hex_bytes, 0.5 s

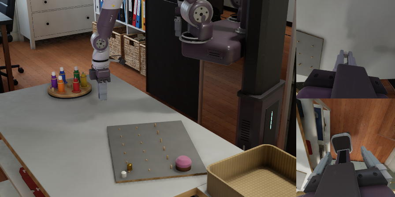R 169 572 2149, 0 100 0, 62 0 78, 94. L -186 697 1651, 0 100 -1, -30 1 95, 15. Base. Camera 789, 0 39 92, 100 1 0

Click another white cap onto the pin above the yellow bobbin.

8057FF801800800800000870DF077F7FE7FF9C2FFF800800800
